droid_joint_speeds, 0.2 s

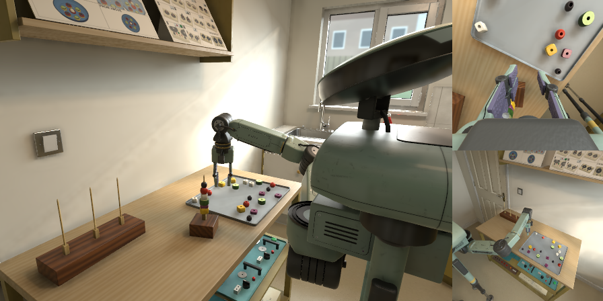R joints 81 108 -76 86 -78 103 -108, 673 -325 160, 5 -9 -99, -89 -45 0, 38. Torso joints 617. Base. Camera 128 550 574, 50 -82 -27, -85 -52 1

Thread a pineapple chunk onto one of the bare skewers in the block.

[0.43, -0.17, 0.01, 0.59, -0.42, -0.38, -0.51, 0.68, 0.000, 0.000, 0.000, 0.00]
